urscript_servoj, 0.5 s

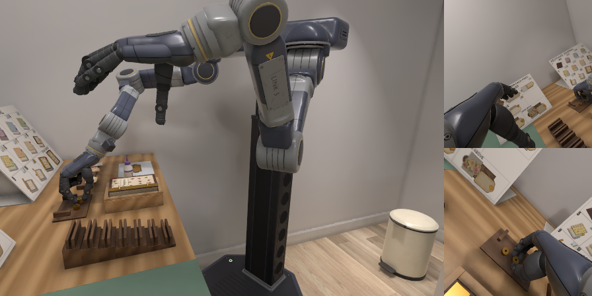R joints 40 79 -115 82 39 -53 85, 584 -216 28, 0 1 -100, 97 -26 0, 10, tips 15 35 124, 24 59 126, 6 60 125, -10 40 62, -21 40 56. L joints 19 56 -2 83 57 -94 -23, 599 177 338, 20 -45 -87, -73 52 -44, 96, tips 15 12 123, 21 -106 124, 4 -106 125, -13 -107 122, -28 -104 102. Torso joints 593. Base. Camera 781 568 371, -69 -67 -25, -70 71 2
servoj([0.6964, 1.3775, -2.0051, 1.4376, 0.6858, -0.9167, 1.4835]) # right
rq_move(229) # right
set_thumb([0.015, 0.035, 0.124]) # right
set_index([0.024, 0.059, 0.126]) # right
set_middle([0.006, 0.060, 0.125]) # right
set_ring([-0.010, 0.040, 0.062]) # right
set_little([-0.021, 0.040, 0.056]) # right
servoj([0.3344, 0.9714, -0.0289, 1.4460, 0.9957, -1.6337, -0.3928]) # left
rq_move(0) # left
set_thumb([0.015, 0.012, 0.123]) # left
set_index([0.021, -0.106, 0.124]) # left
set_middle([0.004, -0.106, 0.125]) # left
set_ring([-0.013, -0.107, 0.122]) # left
set_little([-0.028, -0.104, 0.102]) # left
set_torso([0.593])
set_base([0.000, 0.000, 0.0000])

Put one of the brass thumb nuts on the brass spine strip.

servoj([0.7665, 1.5355, -2.0227, 1.5351, 0.8836, -0.7148, 1.1586]) # right
rq_move(255) # right
set_thumb([0.016, 0.045, 0.121]) # right
set_index([0.023, 0.052, 0.124]) # right
set_middle([0.006, 0.055, 0.123]) # right
set_ring([-0.010, 0.040, 0.058]) # right
set_little([-0.021, 0.040, 0.053]) # right
servoj([0.3340, 0.9928, -0.0283, 1.4405, 0.9967, -1.6427, -0.3797]) # left
set_torso([0.585])
set_base([0.000, 0.000, 0.0001])
